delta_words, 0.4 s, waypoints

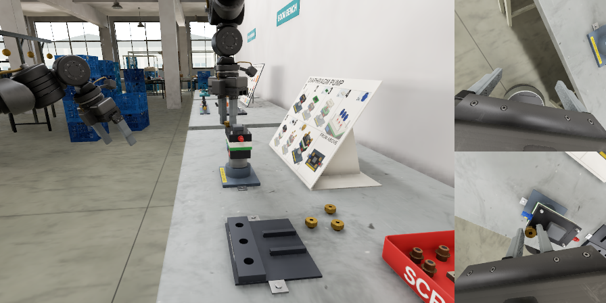R 0 142 757, 0 100 0, 73 0 -69, 26. L -310 187 734, 32 91 27, 81 -11 -58, 110. Base. Camera 298, -1 29 96, 100 2 0

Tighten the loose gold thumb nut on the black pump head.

R down 2 ccw 13 L right 0 B500500500
